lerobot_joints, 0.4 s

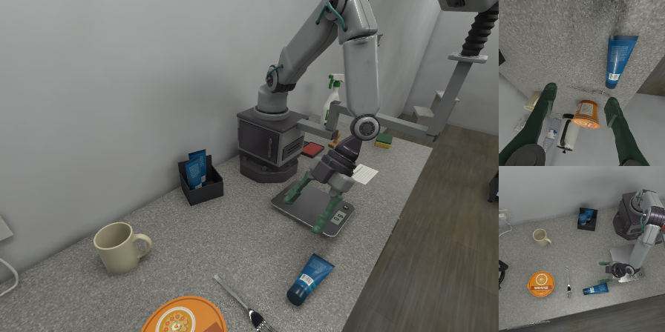R joints -62 44 110 -56 38 -53, 288 309 153, 46 -22 -86, 30 95 -8, 80. Camera 682 477 539, -64 -54 -54, -65 76 2
{"j1.pos": -62.2, "j2.pos": 44.0, "j3.pos": 110.4, "j4.pos": -55.5, "j5.pos": 38.4, "j6.pos": -53.4, "grip.pos": 80}

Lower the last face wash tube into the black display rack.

{"j1.pos": -62.1, "j2.pos": 48.4, "j3.pos": 106.3, "j4.pos": -59.9, "j5.pos": 27.9, "j6.pos": -60.4, "grip.pos": 80}
